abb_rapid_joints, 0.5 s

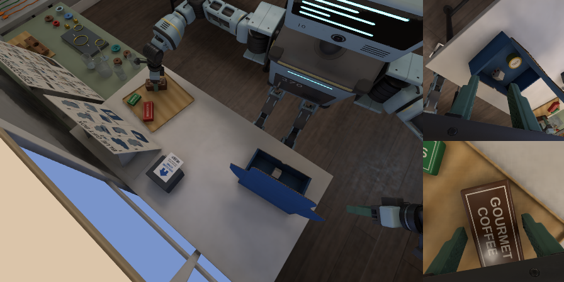R joints 112 106 -99 96 81 -67 49, 315 -692 36, 10 -16 -98, -82 -57 1, 76. L joints 120 58 -69 91 113 -96 70, 525 295 262, -1 -44 -90, 52 -77 37, 40. Torso joints 373. Base. Camera 789 -59 915, -34 -21 -92, -50 87 -1
T_ROB_R: MoveAbsJ [111.5,105.6,-98.7,96.4,81.3,-66.7,48.9], vmax, fine, tool0;
T_ROB_R: g_MoveTo 75.5;
T_ROB_L: MoveAbsJ [120.1,57.6,-69.2,90.8,112.6,-96.5,69.8], vmax, fine, tool0;
T_ROB_L: g_MoveTo 40.0;
Set_torso [373.5];
Set_base [0.0,0.0,0.0];

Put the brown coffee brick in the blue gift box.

T_ROB_R: MoveAbsJ [111.4,105.7,-98.9,96.4,81.2,-66.2,48.9], vmax, fine, tool0;
T_ROB_R: g_MoveTo 71.5;
Set_base [0.0,0.1,0.0];
